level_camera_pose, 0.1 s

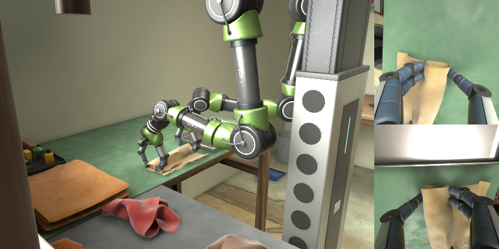R -4 517 1299, 0 100 0, 78 0 -62, 45, tips 0 -32 146, 12 31 146, -12 31 146. L -134 517 1133, 0 100 0, -87 0 48, 43, tips 0 29 146, 12 -31 146, -12 -31 146. Base. Camera 534, 0 30 95, 100 1 0
R499629575500600500578500438045t500500500i500500500m500500500 L466629533500600500413500548043t500500500i500500500m500500500 B500500500

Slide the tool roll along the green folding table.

R499630575500600500578500438037t500505500i500497501m500496500 L466630533500600500413500548034t500495500i500504500m500505500
